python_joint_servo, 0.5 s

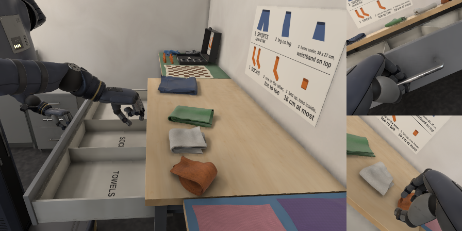R joints 81 71 -102 127 16 -46 78, 525 -240 295, 34 7 -94, 92 19 34, 12, tips 15 28 124, 15 66 126, 7 43 74, -10 40 66, -22 39 60. L joints -62 7 -6 109 -22 20 34, 172 140 42, 42 -34 -84, -89 1 -45, 0, tips 15 -48 122, 19 -56 126, 4 -46 122, -13 -48 122, -29 -54 109. Torso joints 759. Base. Camera 567 -874 624, 11 89 -45, 99 -10 4
right.servo_j([1.406, 1.245, -1.783, 2.218, 0.285, -0.795, 1.360])
right.gripper.move(0.012)
right.move_thumb(0.015, 0.028, 0.124)
right.move_index(0.015, 0.066, 0.126)
right.move_middle(0.007, 0.043, 0.074)
right.move_ring(-0.010, 0.040, 0.066)
right.move_little(-0.022, 0.039, 0.060)
left.servo_j([-1.081, 0.123, -0.106, 1.908, -0.377, 0.348, 0.600])
left.gripper.move(0.000)
left.move_thumb(0.015, -0.048, 0.122)
left.move_index(0.019, -0.056, 0.126)
left.move_middle(0.004, -0.046, 0.122)
left.move_ring(-0.013, -0.048, 0.122)
left.move_little(-0.029, -0.054, 0.109)
torso.move(0.759)
base.move(0.000, 0.000, 0.000)

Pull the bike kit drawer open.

right.servo_j([1.404, 1.247, -1.783, 2.220, 0.282, -0.794, 1.361])
right.move_thumb(0.015, 0.028, 0.125)
right.move_ring(-0.010, 0.041, 0.066)
right.move_little(-0.021, 0.039, 0.059)
left.servo_j([-1.121, 0.107, -0.095, 1.905, -0.375, 0.394, 0.582])
left.move_thumb(0.019, -0.069, 0.110)
left.move_index(0.019, -0.039, 0.118)
left.move_middle(0.004, -0.044, 0.121)
left.move_little(-0.027, -0.053, 0.109)
